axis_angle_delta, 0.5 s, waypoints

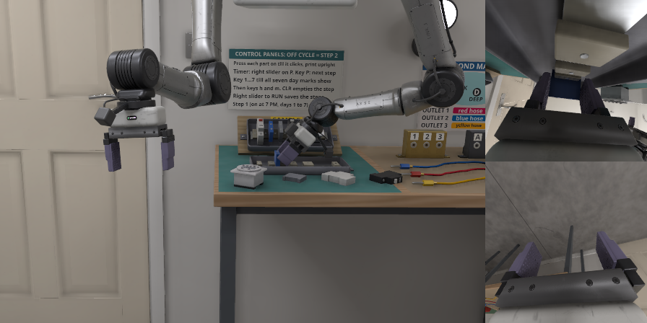R 515 -218 140, 8 9 -99, 5 -100 -9, 94. L -75 -30 33, 16 -62 -77, 97 25 0, 50. Base. Camera 1403 165 377, -95 -20 -24, -21 98 2

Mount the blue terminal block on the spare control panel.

right position: 0.0 0.0 0.0
left position: 0.3 0.4 -0.9; rotation: 0.99 0.13 0.00 2.1; gripper: 4.0
base: 0.0 0.0 0.0
